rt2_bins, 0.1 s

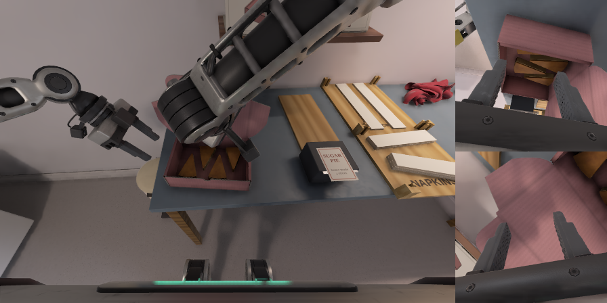R 422 -15 221, 71 -28 -65, -46 50 -73, 53. L 401 211 132, -4 -54 -84, 100 -7 0, 60. Base. Head 0 53. Camera 114 0 490, 60 0 -80, 0 -100 0

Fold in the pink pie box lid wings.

0 130 129 132 120 122 139 131 128 128 128 128 128 128 117 128 128 128 128 128
